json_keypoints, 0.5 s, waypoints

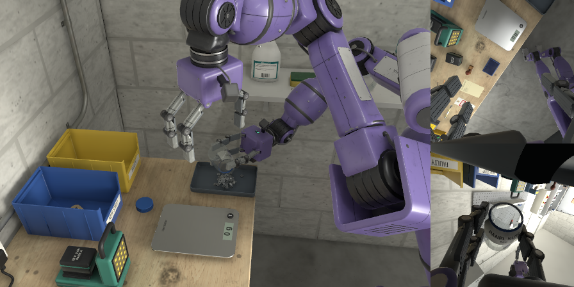R 539 236 110, -4 100 7, -100 -4 -1, 58. L 331 432 391, 0 0 -100, 0 -100 0, 128. Camera -164 794 836, 64 -48 -60, -61 -79 -1
{"right": {"points": [544.1, 116.1, 101.9, 577.7, 237.4, 110.2, 499.9, 234.0, 109.5]}, "left": {"points": [330.6, 432.2, 510.9, 330.7, 358.2, 390.9, 330.5, 506.2, 390.9]}}

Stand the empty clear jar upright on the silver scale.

{"right": {"points": [543.1, 133.4, 132.2, 561.5, 257.6, 135.4, 500.3, 245.8, 96.4]}, "left": {"points": [330.6, 432.2, 510.9, 330.7, 358.3, 390.9, 330.5, 506.3, 390.9]}}
